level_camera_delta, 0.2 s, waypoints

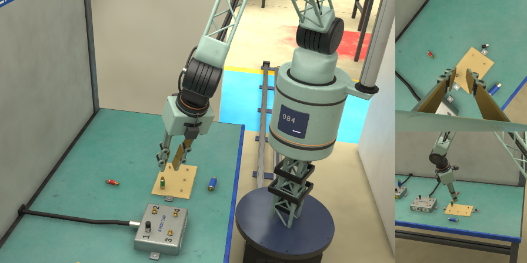R -46 797 1093, -24 95 20, 91 15 37, 34. Base. Camera 1771, 3 53 85, 100 -5 0

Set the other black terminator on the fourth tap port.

R520525631517463494500 B500500500
